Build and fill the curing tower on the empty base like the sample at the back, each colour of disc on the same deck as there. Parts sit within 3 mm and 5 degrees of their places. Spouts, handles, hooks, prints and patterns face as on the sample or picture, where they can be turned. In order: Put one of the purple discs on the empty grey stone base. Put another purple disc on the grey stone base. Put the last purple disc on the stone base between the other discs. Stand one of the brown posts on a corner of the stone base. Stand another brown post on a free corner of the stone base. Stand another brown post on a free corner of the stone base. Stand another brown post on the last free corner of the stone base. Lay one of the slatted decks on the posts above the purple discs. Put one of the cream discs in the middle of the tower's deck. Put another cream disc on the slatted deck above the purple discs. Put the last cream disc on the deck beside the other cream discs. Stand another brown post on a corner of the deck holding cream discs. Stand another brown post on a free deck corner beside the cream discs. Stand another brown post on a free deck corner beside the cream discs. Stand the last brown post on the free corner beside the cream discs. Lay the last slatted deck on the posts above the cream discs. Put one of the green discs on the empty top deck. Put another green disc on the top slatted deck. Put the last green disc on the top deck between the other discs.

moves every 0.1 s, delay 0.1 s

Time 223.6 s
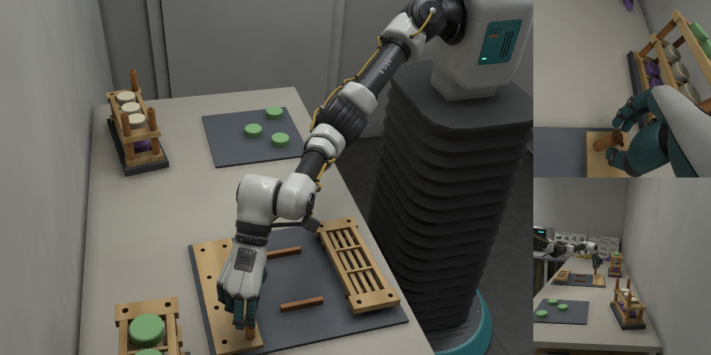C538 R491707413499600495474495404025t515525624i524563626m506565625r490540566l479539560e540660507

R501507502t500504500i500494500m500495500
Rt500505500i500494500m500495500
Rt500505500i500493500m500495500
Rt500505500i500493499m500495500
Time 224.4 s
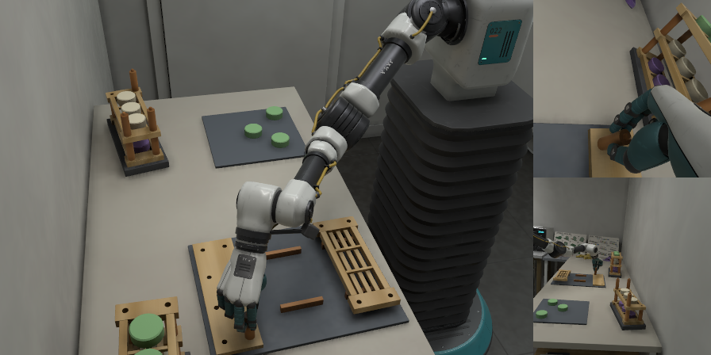C538 R491709413499600495474495404012t515530624i524555626m506558625r490540564l479539558e540660507

Rt502519494i498489496m499491496r500500497
Rr500500497l501500497
R502496503m500490496
R502492503i497491497r500500497l500500498
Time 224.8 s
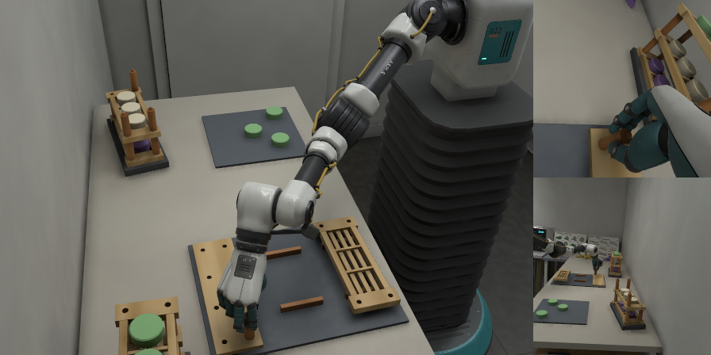C538 R491709413499600495474495404010t515531624i525553626m506559625r491540561l480539555e540660507

R500485503l500500498
R495475506500502500500r499500497l500500498
R488467510500506501500
R480460516501510501500r500501498l500501498
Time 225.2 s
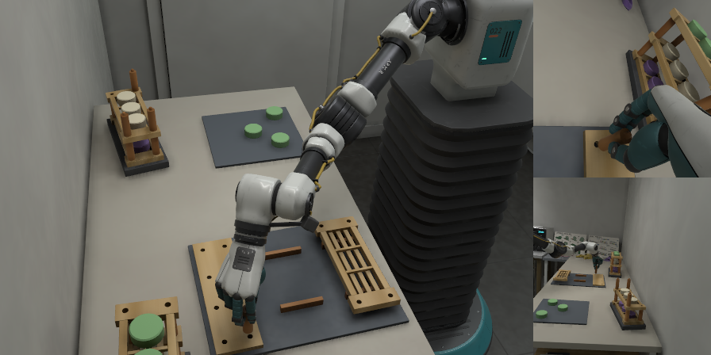C538 R489701414498600495471494405010t515531624i524554626m506559626r490540558l479539553e537659509

R475458520501512500500
R470456522501513500500
R470457523501513501500r499502499l500501499
R470457523501514501500
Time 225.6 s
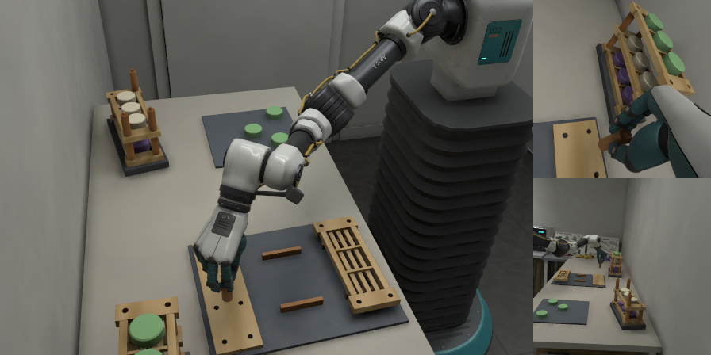C538 R478686422497600497455496411010t515531624i524554626m506559626r490541557l479541551e531654513

R471457522501514501500
R470457522501513501500
R472460521501512501500
R478467518501510500500
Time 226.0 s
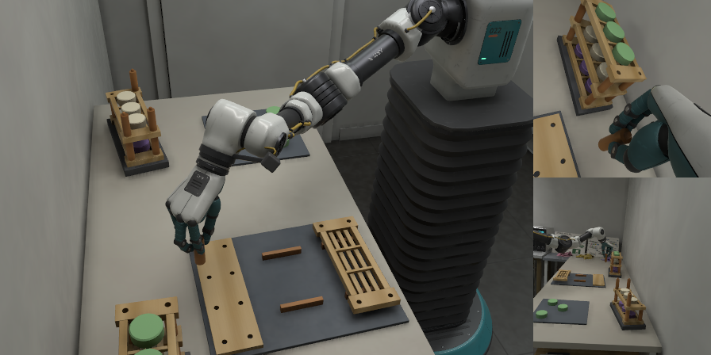C538 R465670429495600498440496420010t515531624i524554626m506559626r490542556l478541551e528646512

R486476513501508500500
R494487508
R499494504
hold
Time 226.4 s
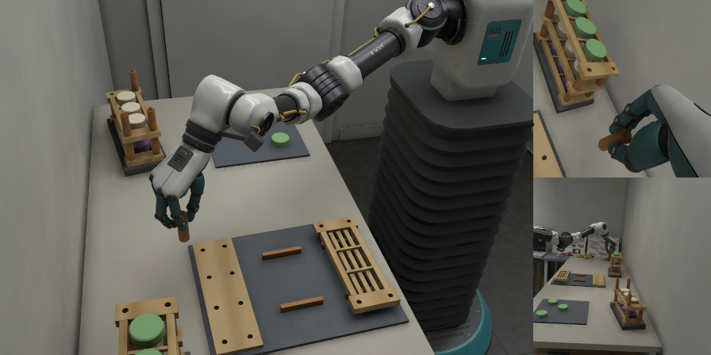C538 R461664432495600500435497424010t515531624i524554626m506559626r490542556l478541551e528642510

hold
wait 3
R503499502
hold
hold
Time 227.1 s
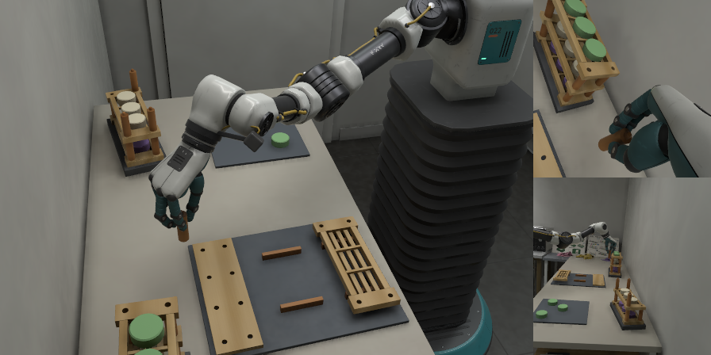C538 R461664432495600500435497424010t515531624i524554626m506559626r490542556l478541551e528642510

hold
hold
B496498495
B490496487
B483493478
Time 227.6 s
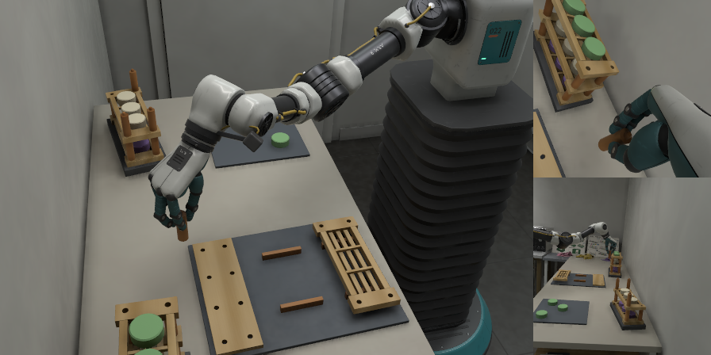C538 R459665435495600500434497425010t515531624i524554626m506559626r490542556l478541551e526642513

B476490469
B470487461
B464485453
B460484448
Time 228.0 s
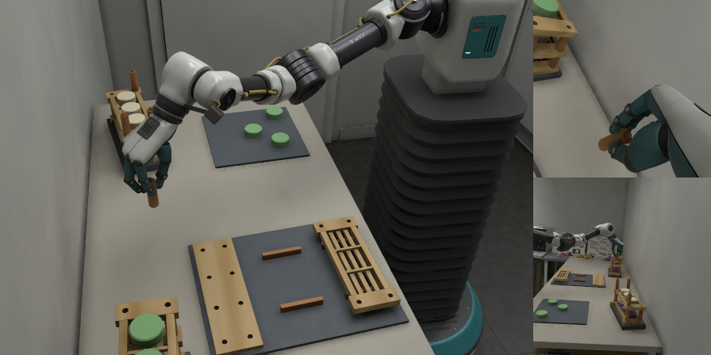C538 R437664467495600500426497433010t515531624i524554626m506559626r490542556l478541551e513642536

B456483443
B455482441
B454482440
B455482441
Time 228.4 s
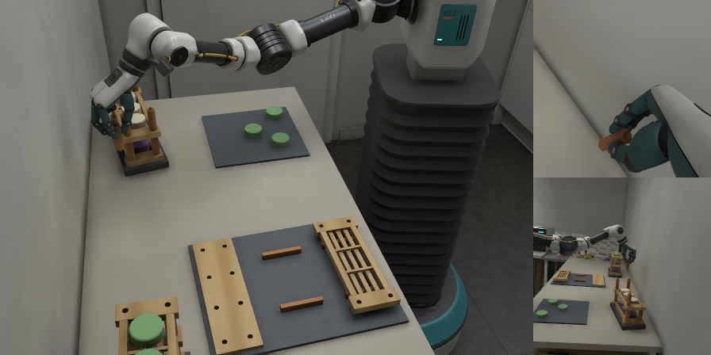C538 R410664519495600501416497447010t515531624i524554626m506559626r490542556l478541551e497642574

B457483444
Ri497490496r500501500 B460484447
B463486452
B468487459
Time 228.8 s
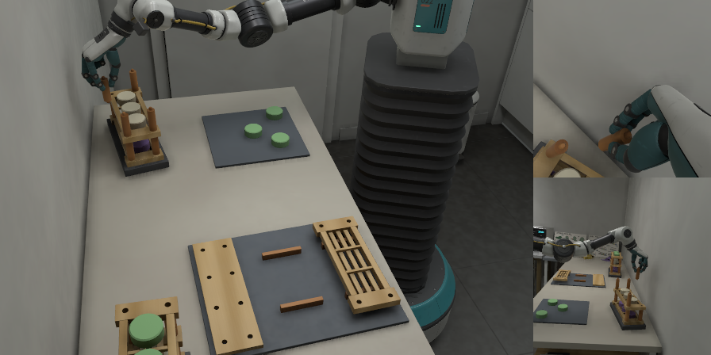C538 R395664570496600502408497460010t515531624i524554626m506558626r490543556l478541551e489642611

B475489467
B482492476
B488495484
hold
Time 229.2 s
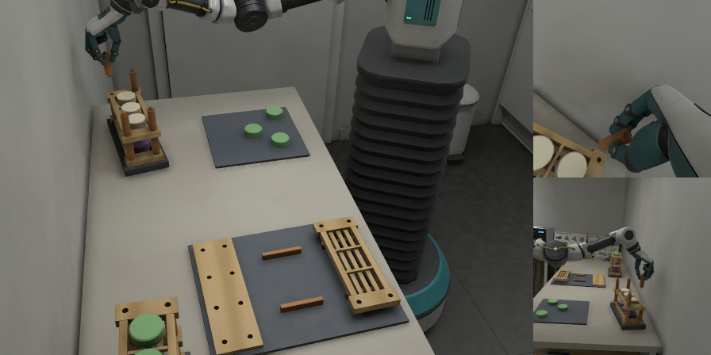C538 R390664596496600502406497467010t515531624i524554626m506558626r490543556l478541551e487642629

hold
hold
hold
hold
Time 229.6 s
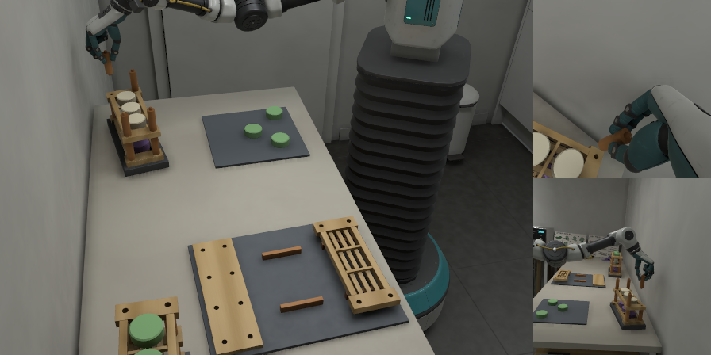C538 R390664595496600502405497467010t515531624i524554626m506558626r490543556l478541551e487642629

hold
hold
hold
hold
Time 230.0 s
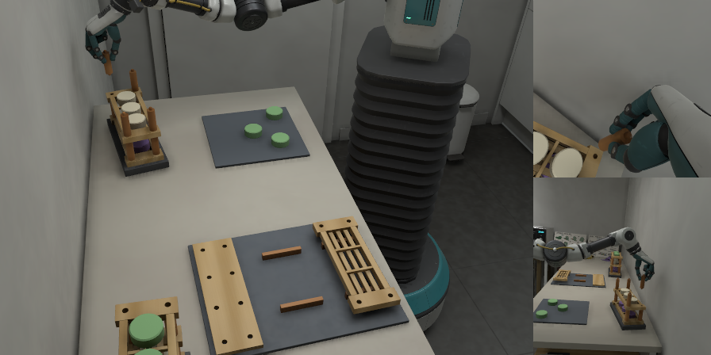C538 R390664596496600502405497468010t515531624i524554626m506558626r490543556l478541551e487642629

R501505504500502500500
R499513509499504501500
R497524516498507501500
R496530519498508502500
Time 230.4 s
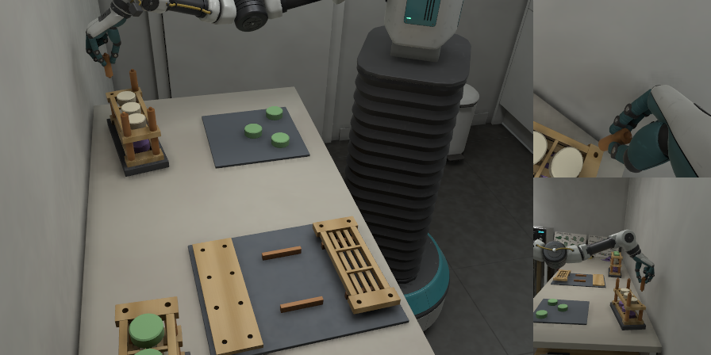C538 R389669598495600501404496472010t515531624i524554626m506558626r490543556l478541551e487644633

R497529516498506501500
R500522508499503501500
R502511503
hold
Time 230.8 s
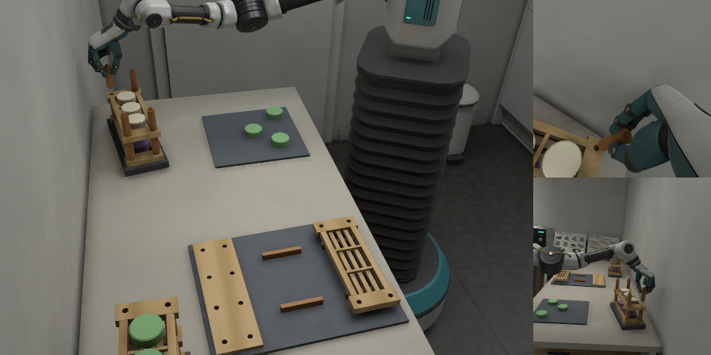C538 R387679603494600500403494478010t515531624i524554626m506558626r490543556l478541551e488648638

hold
hold
hold
R503504502500501500500
R503509502
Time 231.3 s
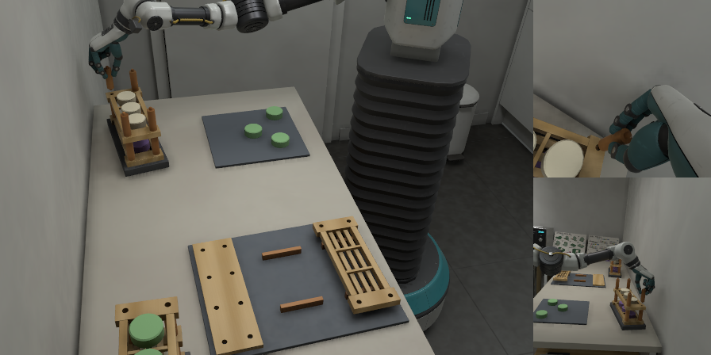C538 R387679602494600500403494478010t515531624i524554626m506558626r490543556l478541551e488648639

R503510501
R502507501
R502505500500500500500
R503504501
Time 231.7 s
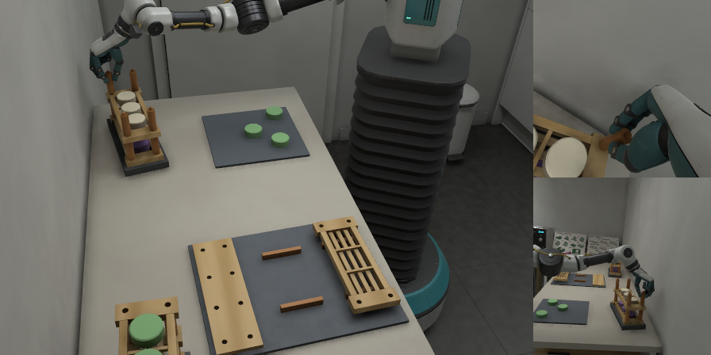C538 R387684603494600500402495479010t515531624i524554626m506558626r490543556l478541551e488650638

hold
R503500501
R503499501
hold
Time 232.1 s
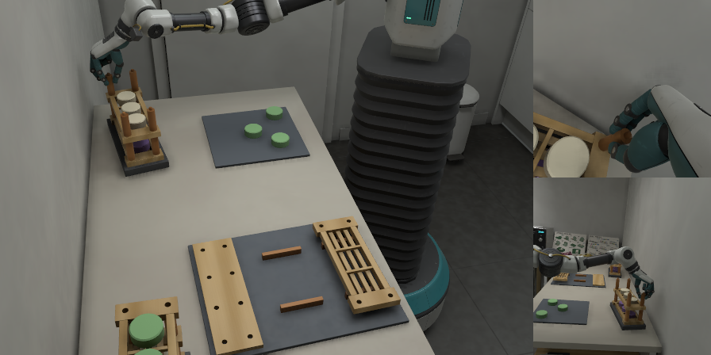C538 R387685603494600500402495479010t515531624i524554626m506558626r490543556l478541551e488650638

hold
R503498501t501509498i499495498m500495498
Rt500499500i500499500m500499500
Rt500498500i500502500m500502500
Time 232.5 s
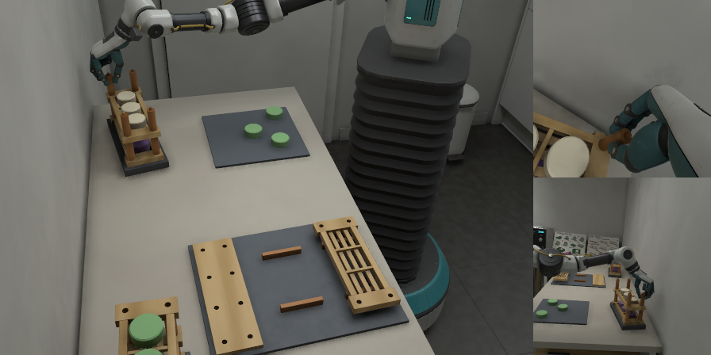C538 R387685603494600500402495479012t515530625i524554626m506559626r490543556l478541551e488650638

R503497501t500496500i500504500m500504500
R503490501t500491499i500514499m500511499r500499502l500499501
R503482500t500479499i500526499m500522499r500498504l501497503
R505475498t500474500i500531500m500527500r500499503l500498505
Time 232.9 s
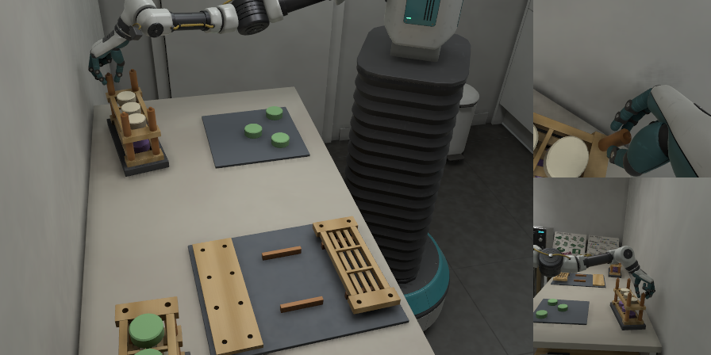C538 R387682603495600500402495479035t515520624i524568626m506571625r490542558l478540552e488649638

R509474494500501500500t500483500i499523500r500499506
R518479485500504499500l500500502
R528486474500507499500r500499505l501500502
R536492465500509499500r500500502
